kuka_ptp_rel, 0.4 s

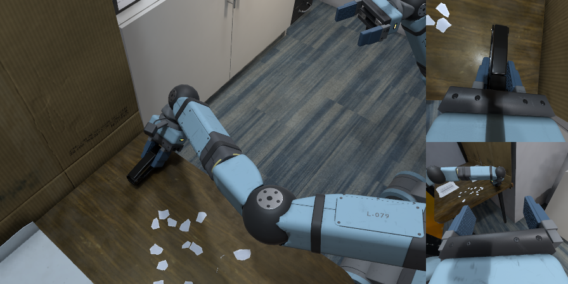R joints 29 14 -18 125 -123 62 -12, 549 -79 278, 51 85 -11, 86 -51 0, 94. L joints 76 26 -89 53 -138 98 -64, 788 413 40, 4 71 -70, 100 -5 0, 29. Torso joints 169. Camera 316 750 847, 38 -47 -80, -78 -63 0

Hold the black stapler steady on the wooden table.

R: PTP_REL {A1 3.99, A2 2.75, A3 -3.90, A4 -2.60, A5 10.86, A6 5.60, A7 -7.09}
L: PTP_REL {A1 2.31, A2 11.00, A3 -3.02, A4 27.65, A5 -3.63, A6 -6.97, A7 -9.37}
L: GRIP(0.0)
SET_torso({t1 1.1})
